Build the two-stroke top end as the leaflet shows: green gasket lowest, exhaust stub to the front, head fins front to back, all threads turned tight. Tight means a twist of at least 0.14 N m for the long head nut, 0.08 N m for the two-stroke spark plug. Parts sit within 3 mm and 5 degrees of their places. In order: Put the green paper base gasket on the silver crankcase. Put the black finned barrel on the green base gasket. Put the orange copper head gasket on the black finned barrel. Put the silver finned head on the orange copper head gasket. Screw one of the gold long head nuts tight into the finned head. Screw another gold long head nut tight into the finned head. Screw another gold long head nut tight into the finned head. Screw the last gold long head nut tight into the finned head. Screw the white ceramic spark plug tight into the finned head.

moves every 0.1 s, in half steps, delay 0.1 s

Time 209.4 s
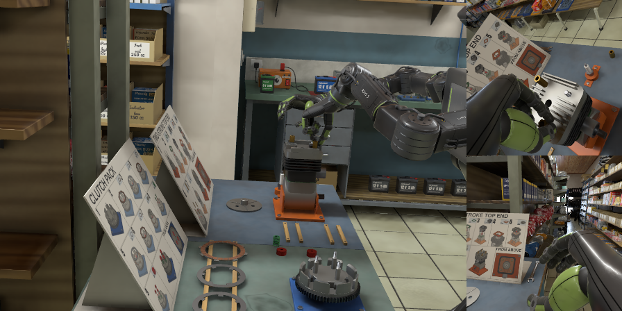C516 R557599727452562438414452517047t515516624i521578626m504578626r487578622l472580609e669567779 L566596642501600499579499439000t517461623i519450624m506456570r490460562l479461557e608570557

L488498484502592502500t500483493i502518491m500500497r500500497l500500498
L488498486502592502500m500500497l500500498
L488498488502592502500m500500497r500499498l500499498
L488498492502592502500m500500497
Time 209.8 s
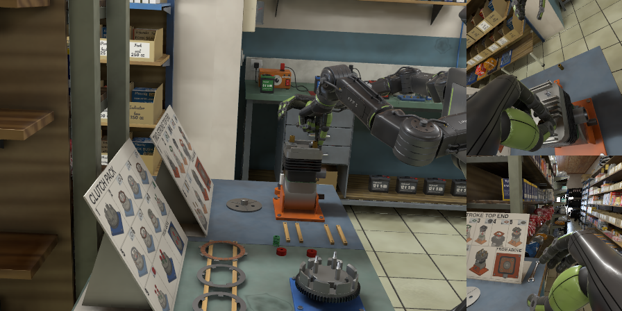C516 R557599727452562438414452517047t515516624i521578626m504578626r487578622l472580609e669567779 L567596641501600499522499403000t519459622i519452623m506456566r490460559l479460554e608573559

L488498496502570502500t498487495i500513494m500500499l500500499
L490498500502538502500t497498499i498502498m500500504r499500503l501501502e488488530
L490498500502516502500t496509501i496488501m500499508r500501504l501502504
L490496500502510502500t496512502i496483502m500499508r500501507l500501506
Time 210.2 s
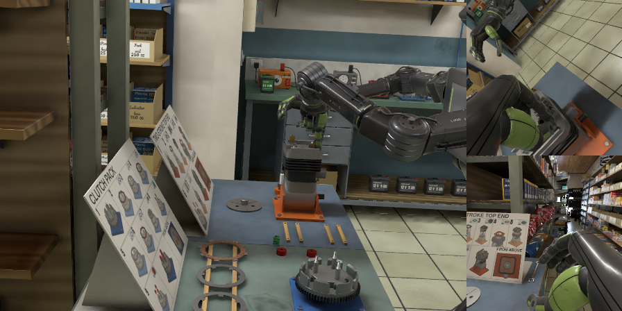C516 R557599726453562438414452517047t515516624i521578626m504578626r487578622l472580609e669567779 L566596640500600499473499404000t519459623i520453623m506456565r490459558l479460553e605572567

L488496502502478502500t497513502i496481503m500500506
L488496504500428502500t499506501i496481503r500499503
L494498500500400500500i496488501r500500502
L504496498500396502500i499499500
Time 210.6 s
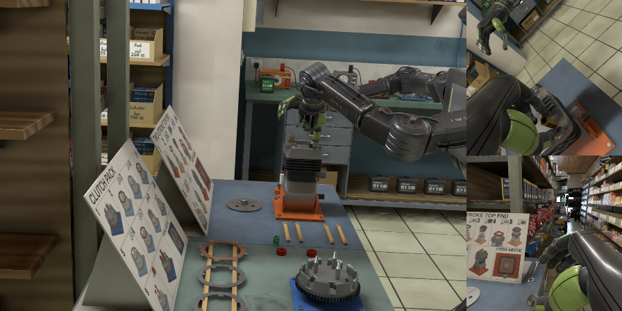C516 R556599727453562438414452517047t515516624i521578626m504578626r487578622l472580609e669567779 L564596640500600499492499400012t515472624i515433625m506456574r490460565l478461559e606572564

L508496496500398502500i500503500
L506496496502398502500i501507500
L502496498502396500500i501506500
L500500500500392500500i500502500
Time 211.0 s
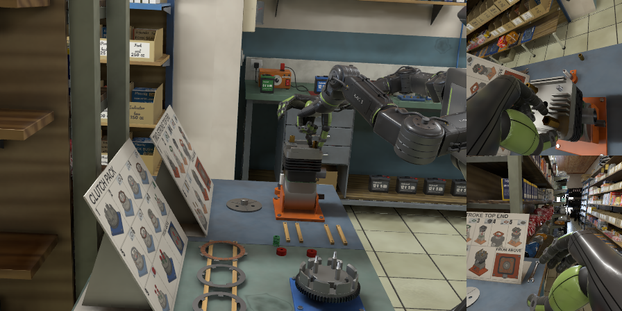C516 R557599727452562438414452517047t515516624i521578626m504578626r487578622l472580609e670567779 L565596640500600499563499422012t515472624i515433626m506456574r490460566l479461559e609570555

L500498502500388500500t500495500i500506500
L502498500500388500500
L502496498500400500500t500495500i501506500e472476574
L502498498498438500500t500495500i501507500e484474550
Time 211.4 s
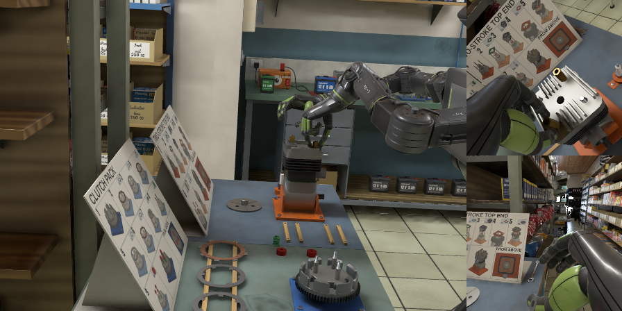C516 R556599727453562438414452517047t515516624i521578626m504578626r487578622l472580609e669567779 L564596640500600500600500492005t515468625i515439626m506456574r490460566l479461559e605567565

L502498496498472500500t501500500i501507500e492476524
L502498496498486498500t502493498i501507498r500500499
L502500498500504498500t503484495i503515494m500500497r500500497l500500498e502478496
L504500500500552500500t503477492i504519491l501500497e514482456
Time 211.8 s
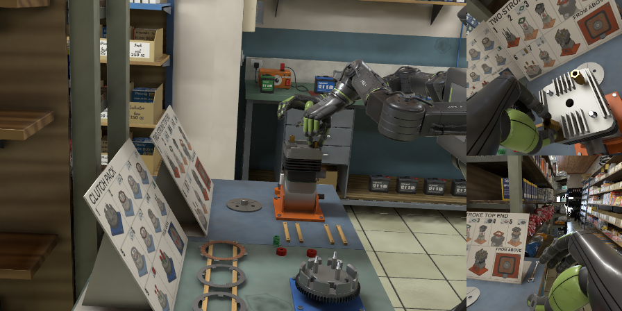C516 R557599727453562438414452517047t515516624i521578626m504578626r487578622l472580609e669567779 L564596640500600500597500523004t514469625i516443627m506456574r490460566l479461559e603562571

L504498500500592500500t503483495i502514494m500500497r500500497
L504498500502608500500t504489497i499510496m500500497r500500497l501499498
L504496500502610500500t506490497i498512495m500500497r500500497l501499498
L504496500502606500500t506488496i502515494m500500497r500500497l500500498
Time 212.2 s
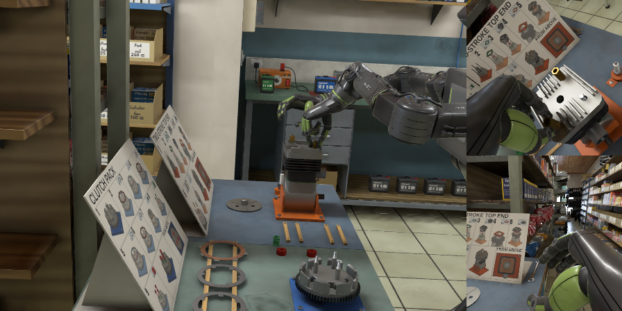C516 R557599726453562438414452517047t515516624i521578626m504578626r487578622l472580609e669567779 L564596640501600499595499469000t512465624i517443626m506456570r490460562l479461556e607562559

L506498500502600500500t503485495i503518493m500500497r500500497l500500498
L506496500502598500500t503483494i504520492m500500497l500500498
L508496500502598500500t503481493i504523490m500500497r500499498l500499498
L510498500502600498500i502523489m500500497
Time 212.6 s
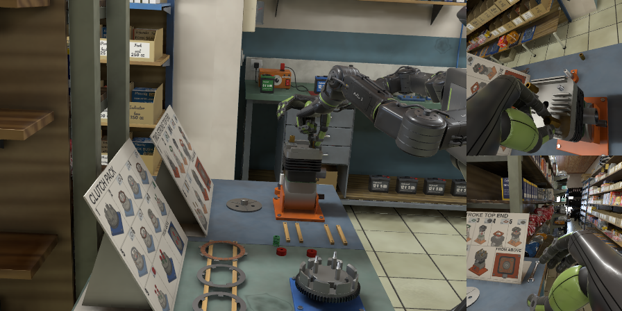C516 R556599727453562438414452517047t515516624i521578626m504578626r487578622l472580609e670567779 L564596640499600499548499412000t514462623i519443626m506456566r491460559l479460553e609567554

L510496496502604498500t507484494r499499499l500499499
L508496496502608498500t508483493m500499498r499499499l500499499
L508498494500612498500i504522490e469480596
L510496494500592498500t504491497i502511496e474472588
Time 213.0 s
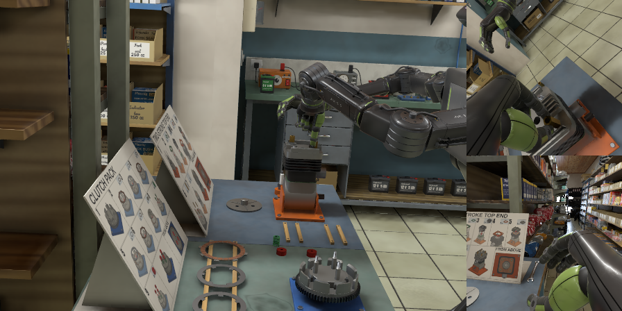C516 R556599727452562438414452517047t515516624i521578626m504578626r487578622l472580609e670567779 L564596641499600500475500403000t513462623i516443625m507456563r490459557l479459552e605569566

L508496492500550498500t499500500i500501500m500501501r501501501l500501501
L508498490498522498500t500502500i499498500
L506498490498512500500t500503500i499497500
L504498494498484500500t502507500i500495499m500500502r500500502l500500502
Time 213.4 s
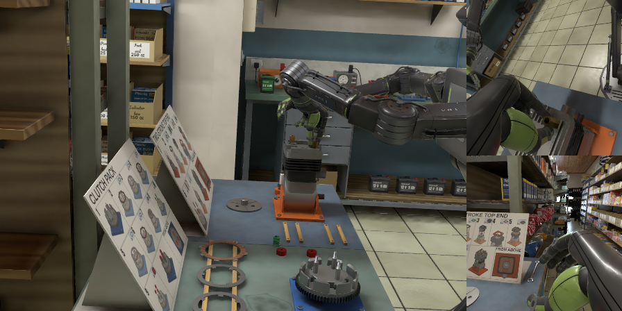C516 R556599727453562438414452517047t515516624i521578626m504578626r487578622l472580609e670567779 L564596641500600501437500422000t511464623i516441626m507456563r490459557l478459552e601566577

L502498496498436500500t503507501i500496499m500501505r499500503l501501504
L502498496498404500500t503504501i500496499m500500503r499501504l500501503e524514414
L504498496500392498500i500499500m500500506r500500505l500501504
L504498500502416498500m500500506r500499504l500501503
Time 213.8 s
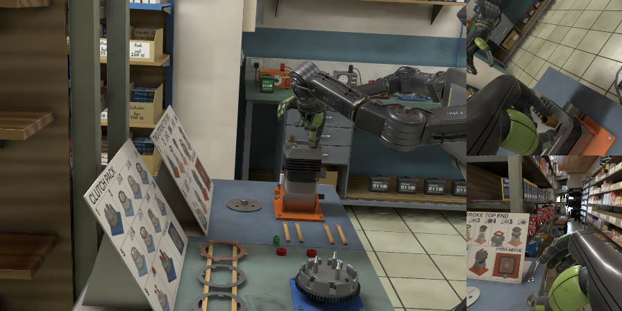C516 R557599727453562438414452517047t515516624i521578626m504578626r487578622l472580609e669567779 L564596640499600499460499408010t514471624i515435625m507457567r490460560l479460555e604568567

L504498502504458500500r500499503l501500503
hold
L502498498m499500501r500500501
hold
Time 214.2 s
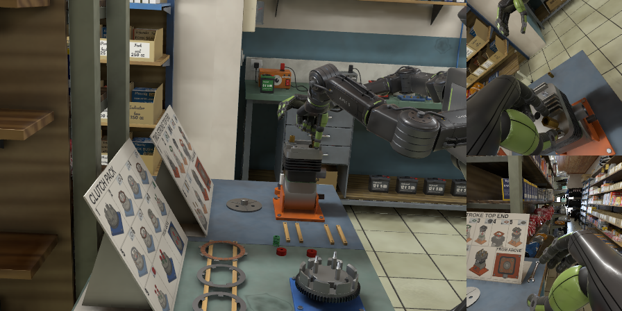C516 R557599727453562438414452517047t515516624i521578626m504578626r487578622l472580609e669567779 L565596640500600500508500400010t515471624i516435625m507457573r490459565l479461559e607568559

L504498496498482500500m500500501
L504498498498446500500e510480476
L504496500498422500500t500495500i500505500
L506496500500414500500
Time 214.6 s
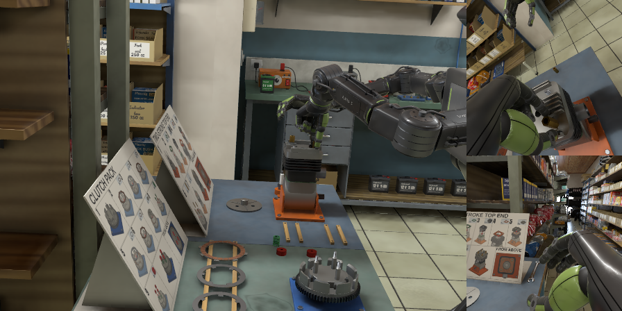C516 R556599727453562438414452517047t515516624i521578626m504578626r487578622l472580609e669567779 L565596640500600499526499403010t515471624i516435625m506457574r490459566l479461559e608566556

L504496500502430502500t500495500i500505500
L502498498502460500500t500495500i500505500
L500498498500482500500t500495500i501506500
L502500498500490500500t501496498i501505498
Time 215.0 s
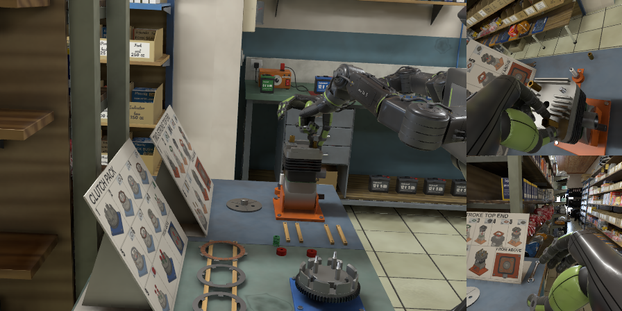C516 R557599727453562438414452517047t515516624i521578626m504578626r487578622l472580609e669567779 L565596641500600500567500426002t515466625i515440626m506457574r490460566l479461559e610562553

L502500498500512500500t501487495i502512495m500500497r500500498l500500498
L502500498500552500500t502479491i503519491r500500497
L502498498500580500500t503478491i504521491m500500497r500500497l500500497
L502498498500588500500t502478491m500500497r500500497
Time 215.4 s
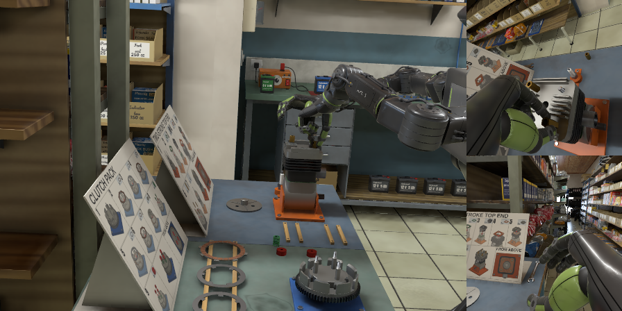C516 R557599727453562438414452517047t515516624i521578626m504578626r487578622l472580609e669567779 L565596641500600499557499418000t515464624i516442625m507457572r490460564l479461558e610564553

L502498498502588500500i502521491m500500497r500500497l501499498
L504496500502588500500t506480492m500500497r500500497l501499498
L504496500500590500500t509480493i495519491m500500497r500500497l500499498
L504496500500590502500t512480493m500500497l500500498e472490578
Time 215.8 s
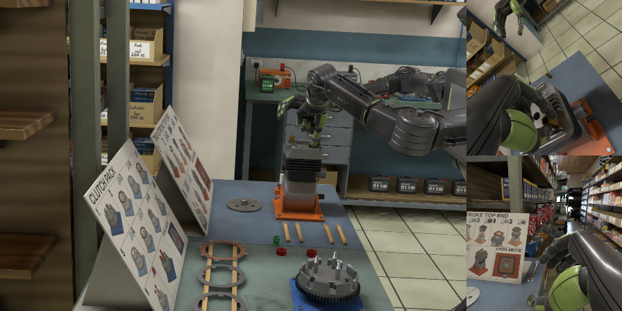C516 R556599727453562438414452517047t515516624i521578626m504578626r487578622l472580609e669567779 L564596640500600500497500400000t510462623i525445625m507457568r490460560l479460555e606568561

L504496498502572502500t506490497i496513494m500500499r500500499l500500499
L502496498500540500500t500499499i501500500m500500502r500500501l500500501
L502496498498518500500t499501499i502498500
L502498496498510502500t499502499i502496500
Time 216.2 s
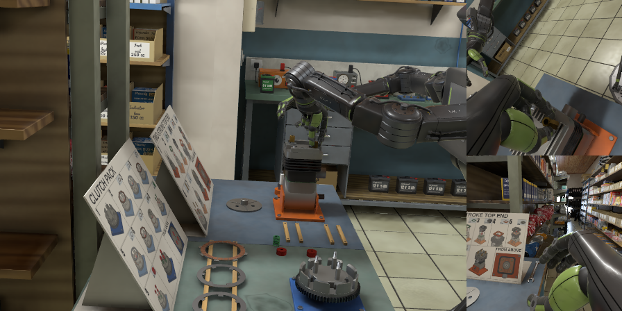C516 R556599727453562438414452517047t515516624i521578626m504578626r487578622l472580609e670567779 L565596641500600500449500414000t510464624i524445625m507457567r491460559l479460554e602566573

L502498496500486502500t501505500i500494500m500500502r500500502l500500502
L502498496500448500500t504506501i495494501m500500504
L502498496500420500500t504504501i493495500m500500504r500500502e522504428
L504498496500410500500t503502501i493497500m500500503r500500502l500500502
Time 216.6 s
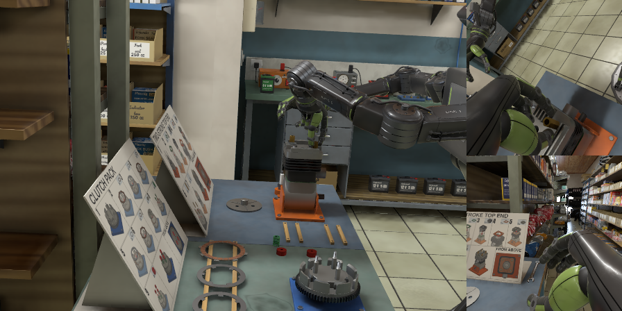C516 R557599727453562438414452517047t515516624i521578626m504578626r487578622l472580609e669567779 L565596641500600499460499408006t511469623i524438625m507457570r491460561l478460556e603567570

L504498496500410500500m500500502
L504498498500410500500t501500500i497499500r500500502
L504498500500412500500t501500500r500500502l500500501
L504498500500412500500
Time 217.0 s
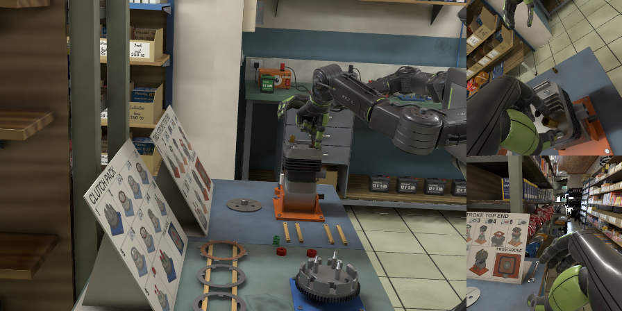C516 R557599727453562438414452517047t515516624i521578626m504578626r487578622l472580609e669567779 L565596640500600499525499403010t514471624i517435625m507457574r491460563l478460558e608565556

L502498498500410500500i499500500r500500502l501501502
L502498498500410500500e494468510
L504498498500406500500t500496500i500504500
L504496498500396500500
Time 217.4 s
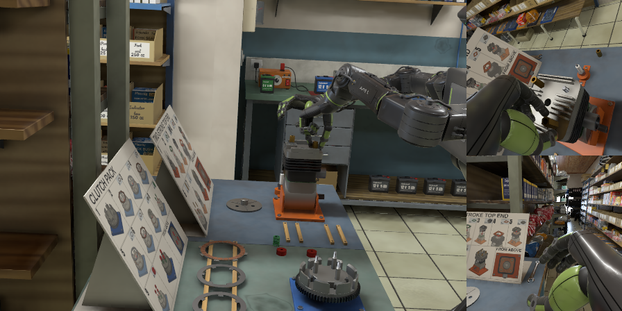C516 R557599727453562438414452517047t515516624i521578626m504578626r487578622l472580609e669567779 L565596640501600499574499433010t515471624i515435625m507457574r491460566l479460559e609560554

L502498500500412502500t500496500i500504500
L502498500500450502500t500496500i500499500
L502498496500478500500t500496500i500499500
L502498496500488498500t501500500i500502500
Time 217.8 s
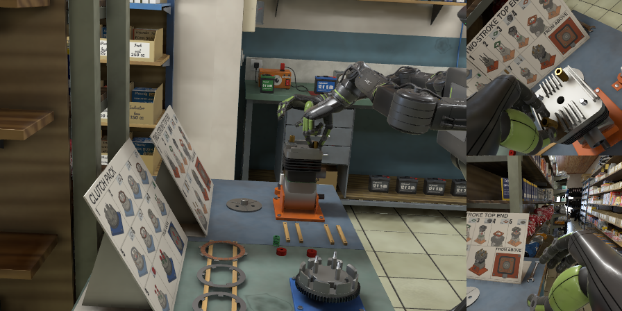C516 R557599727453562438414452517047t515516624i521578626m504578626r487578622l472580609e669567779 L565596641500600500600500491004t515467624i515438625m507457574r491460566l479461560e605556563

L502498496500514500500t501493497i501510497m500500499r499500498l500500499
L502498498500554500500t501488496i502514496m500500497r500500497l500500497
L502498498500584500500r500500497e522512450
L502498498500592500500t500488496i502513496m500500497r500500497l501500497
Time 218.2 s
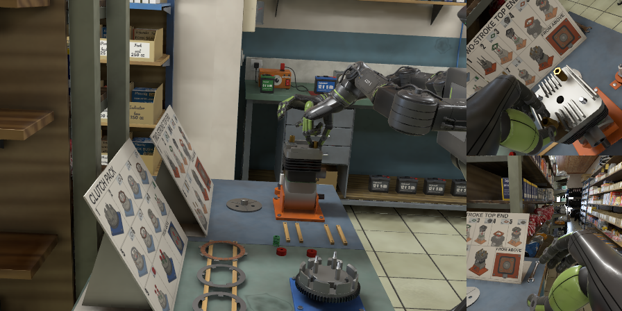C516 R557599727453562438414452517047t515516624i521578626m504578626r487578622l472580609e669567779 L565596641501600500598499480002t516465624i516440625m507457572r490460564l479460558e606557560

L502498498502594500500t501485495i503515495m500500497r500500497
L502498498502594500500t501483494i503517494m500500497r500500497l500500498
L502498498502594500500t503482493i503518492m500500497r500500497l500500498
L502498498502594500500t503480492i503520491m500500497l500500498
